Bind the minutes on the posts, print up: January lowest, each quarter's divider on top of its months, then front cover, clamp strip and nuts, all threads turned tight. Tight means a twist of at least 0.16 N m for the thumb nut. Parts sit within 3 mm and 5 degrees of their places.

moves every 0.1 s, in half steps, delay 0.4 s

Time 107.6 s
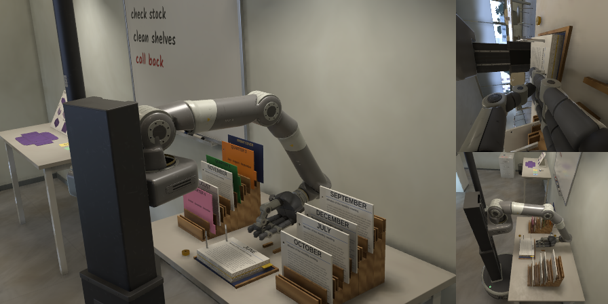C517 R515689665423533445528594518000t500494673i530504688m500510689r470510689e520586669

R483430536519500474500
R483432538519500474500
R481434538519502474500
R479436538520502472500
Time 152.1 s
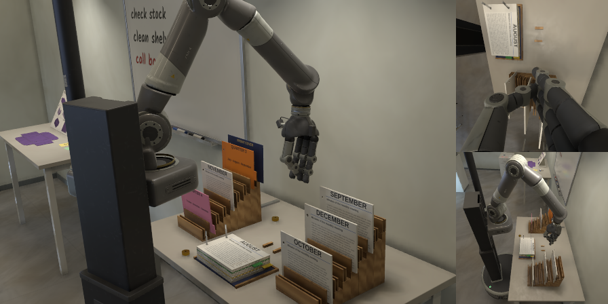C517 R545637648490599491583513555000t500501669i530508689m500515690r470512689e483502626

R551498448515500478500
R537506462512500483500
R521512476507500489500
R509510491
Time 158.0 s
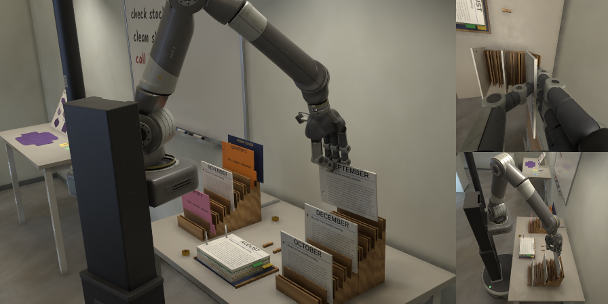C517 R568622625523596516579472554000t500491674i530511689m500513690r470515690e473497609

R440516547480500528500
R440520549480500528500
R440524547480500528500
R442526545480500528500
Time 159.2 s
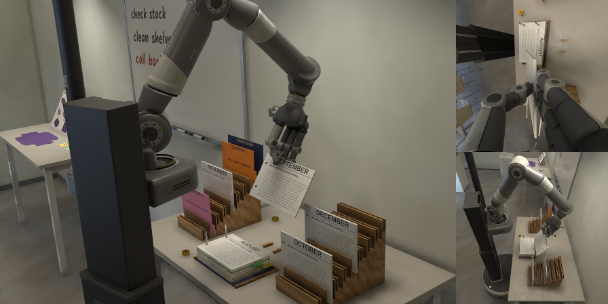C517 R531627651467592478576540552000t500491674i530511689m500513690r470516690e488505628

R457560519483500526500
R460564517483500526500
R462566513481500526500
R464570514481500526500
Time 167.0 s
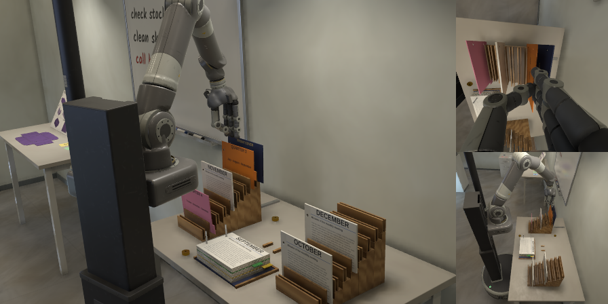C517 R491627749517598510581480556000t500495672i530506688m500512690r470512689e467505659

R502500498
hold
Rt500494503
hold
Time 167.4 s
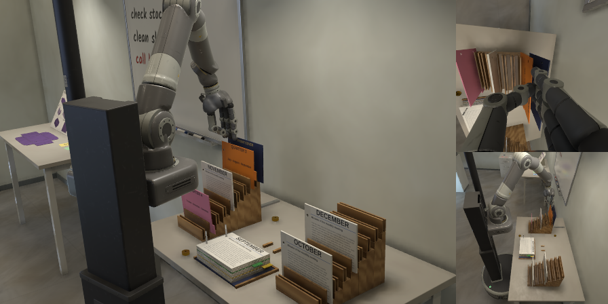C517 R489630754523596515579473555000t500495672i530506688m500512690r470512689e464507663

Rt500494502
Rt500495501
Rt500496501
Rt500495501
Rt500495501
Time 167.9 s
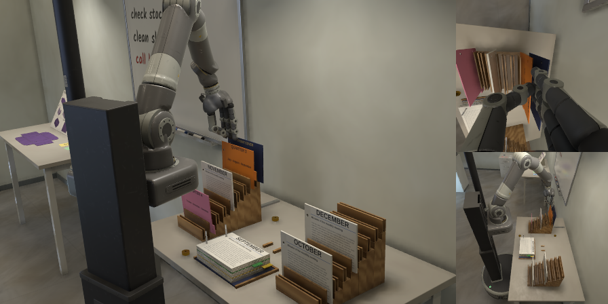C517 R489630754523596515579472555000t500492674i530506688m500511689r470512689e464507663

hold
hold
hold
R508512499500508500500
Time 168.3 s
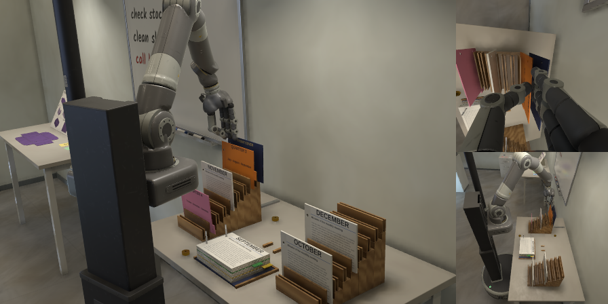C517 R489630754523596515579472555000t500487675i530506688m500509689r470512689e464507663

R516524500500514500500
R514530500500512500500
R508530499500508500500
R502532496
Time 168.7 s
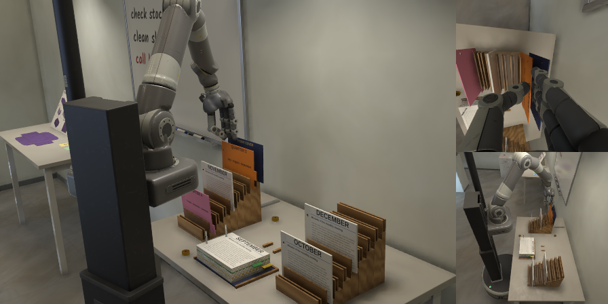C517 R489630754523596515579472555002t500484676i530506688m500509689r470512689e464507663

R496530498500496500500
R491528495500488500500
R489522491500486500500
R493510493502490500500
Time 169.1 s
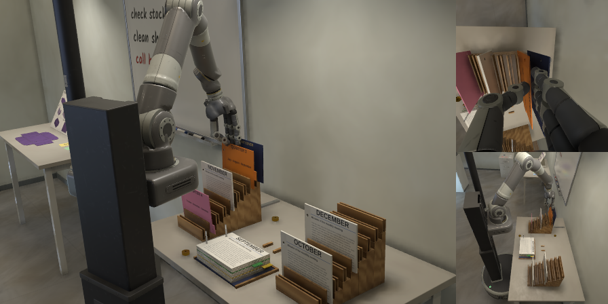C517 R492637754524596513584473547002t500484676i530506688m500509689r470512689e465510667

hold
R500500500
hold
Rt500512496
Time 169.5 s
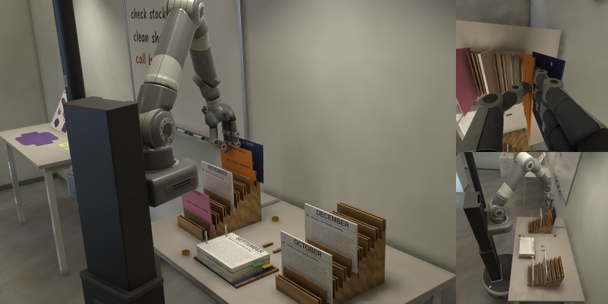C517 R490643753523596515580473554002t500483676i530506688m500509689r470512689e466511669

Rt500516493
Rt500517492
Rt500517490
Rt500517490
Rt500517490
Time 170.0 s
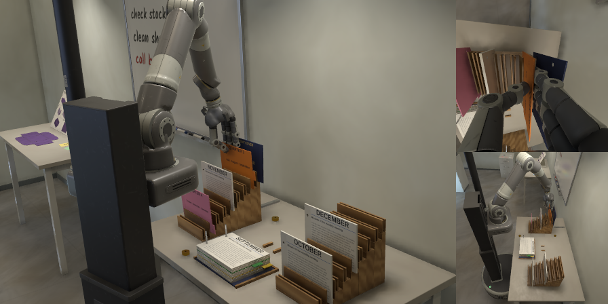C517 R490643753523596516579473554001t500485676i530507688m500509689r470512689e466511668

Rt500516490
hold
hold
hold
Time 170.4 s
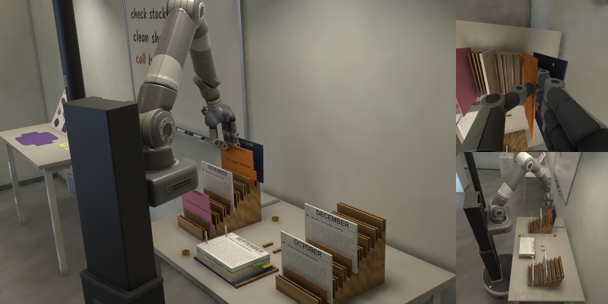C517 R490643753522596516580473554000t500493672i530511689m500513690r470512689e466511668

R500476498
R498450498
R498422498
R500406496498500500500
R506408483495500505500
R511424463490500513500r500495499
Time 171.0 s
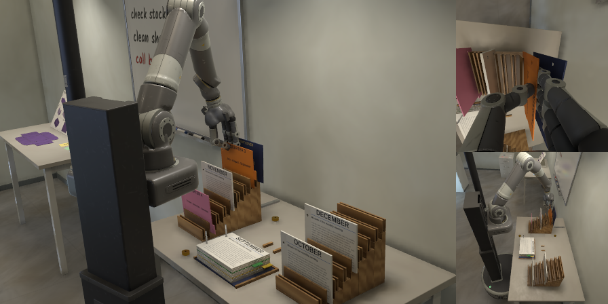C517 R490641753522596516580473554000t500494671i530513690m500514690r470512689e466510667

R517448440485500520500i500495499
R521472424481500526500
R522488418480500528500
R522494418480500530500
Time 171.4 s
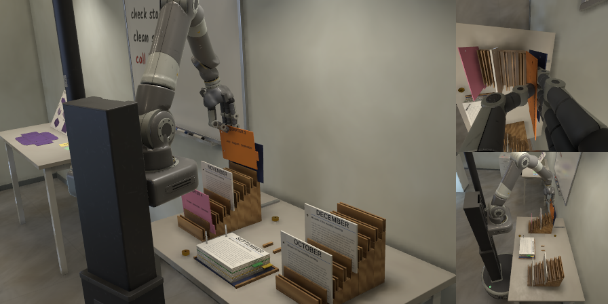C517 R490622751521597514580475554000t500495670i530512690m500514690r470515690e463503658

R520498416478500530500
R520500416478500530500
R520506418478500530500e543514491
R518514422478500530500
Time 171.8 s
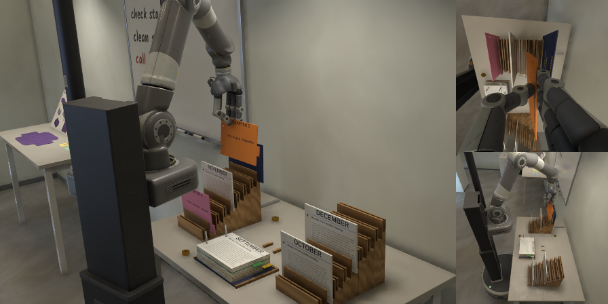C517 R494614735504600503583495556000t500495670i530512690m500514690r470515690e466501649

R517522424478500530500
R513532425478500530500
R511540429478500530500
R508548433478500530500
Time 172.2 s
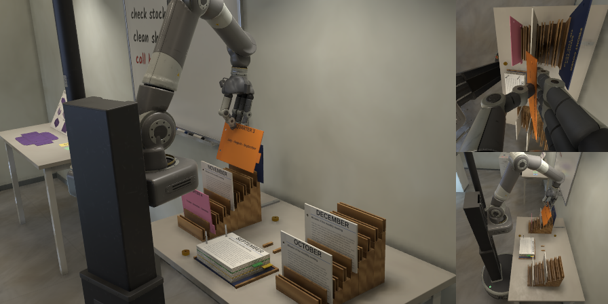C517 R498614717482598488581521555000t500495670i530512690m500514690r470516690e473502645

R508556438478500530500
R503562442478500528500
R501570446478500528500
R498574449480500528500
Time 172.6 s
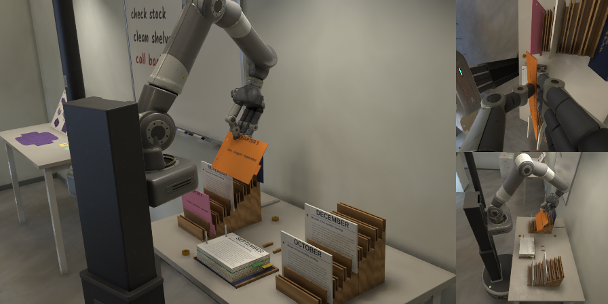C517 R500620700461589474573546550000t500495670i530512690m500514690r470516690e483507646

R496580453481500526500
R495584455481500524500
R493586459483498524500
R493588459483498524500
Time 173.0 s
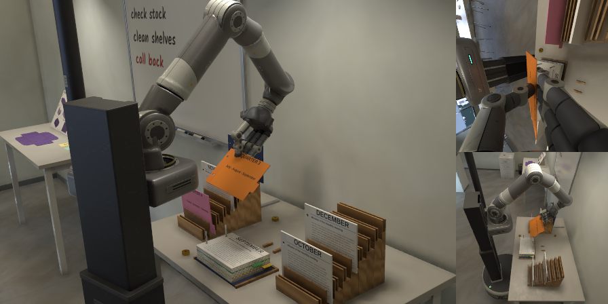C517 R501634687443573461560569541000t500495670i530512690m500514690r470516690e498519651

R495590459483500522500e552610516
R495592461485500522500
R494588467488500519500
R495580473490500515500
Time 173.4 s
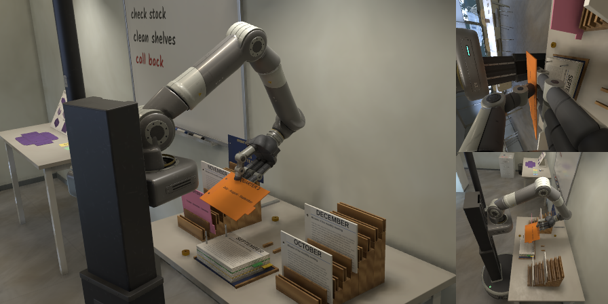C517 R499652677430554452544584530000t500495670i530512690m500514690r470516690e512539657

R498560484495500509500
R499538492
R498518498
R498504500498500498500
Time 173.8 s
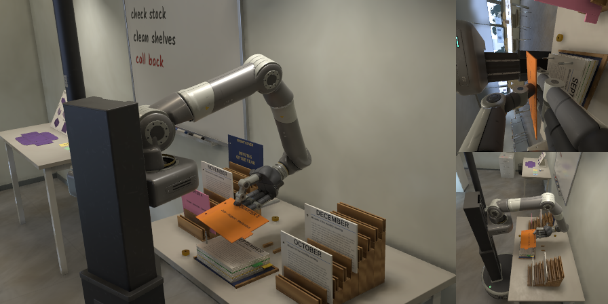C517 R498671668423535447529594519000t500495670i530512690m500514690r470516690e522564661

R500500500
hold
hold
hold
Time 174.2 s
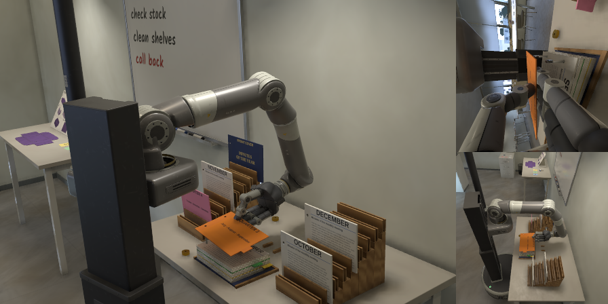C517 R498681666421529446524596517000t500495670i530512690m500514690r470516690e523575663

R500504502496500501500
R500508504491498505500
R500510504489498505500
R500512504487500504500
R498514502489500505500
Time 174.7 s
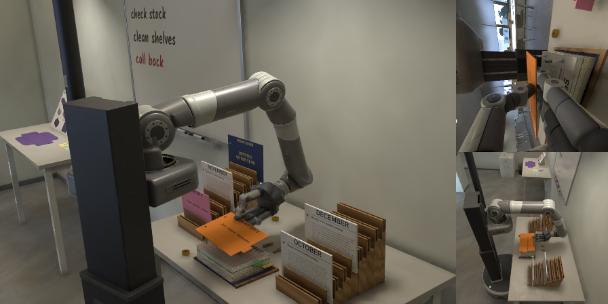C517 R497681666421530446525595516000t500495670i530512690m500514690r470516690e523575663

R498516502492498503500
R500514502494498501500
R500514500
R502510500
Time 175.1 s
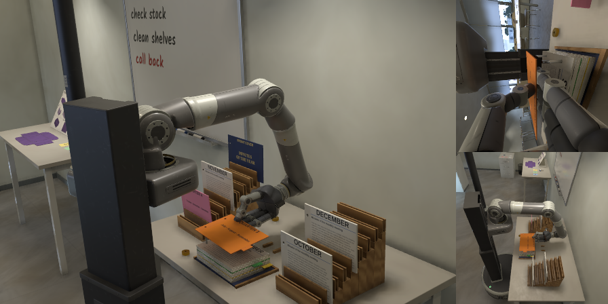C517 R497683667421523444522597509000t500495670i530512690m500514690r470516690e522582666

R506508503
R504508502
R500508500
hold
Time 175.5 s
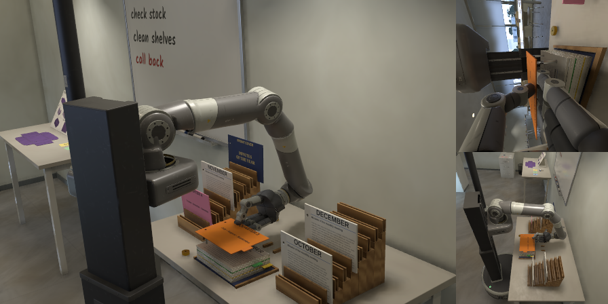C517 R497686667421519442520598505000t500495670i530512690m500514690r470516690e521588668

hold
hold
R500508498503502494500
R498514498505502491500
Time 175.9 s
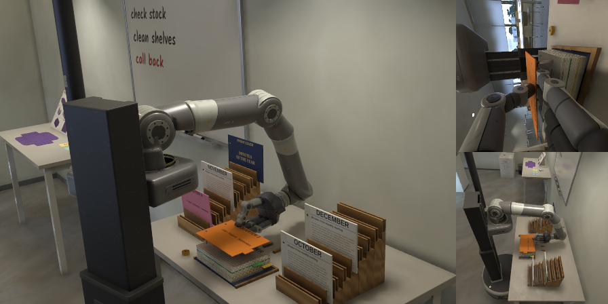C517 R498688667421519442520598505000t500495670i530511689m500514690r470516690e521590668

R498516498507500489500
R500516500507500489500
hold
hold
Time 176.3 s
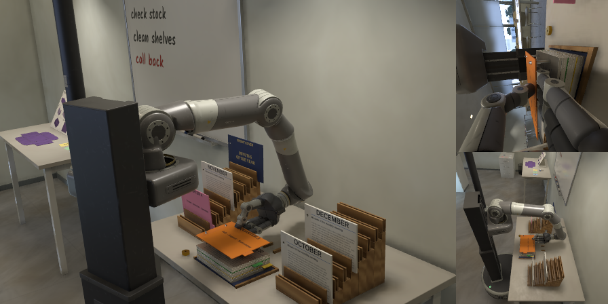C517 R498690667421522443523597506000t500495670i530511689m500514690r470516690e521589668

hold
R516500498t500508495m500497499r500495499
R535500496
R547500494
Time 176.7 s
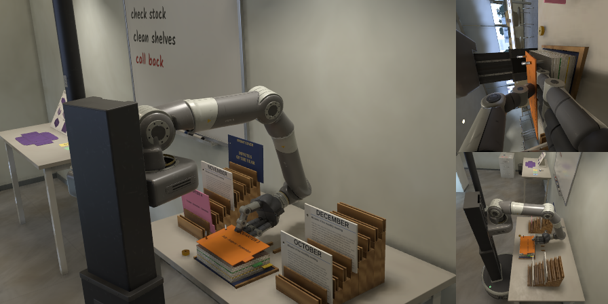C517 R497692667423528443528596510000t500495670i530511689m500514690r470516690e522587667

R549500494r500494499
R549500492t500507497
R541496493500500498500t500504498
R531484496505500495500m500497500
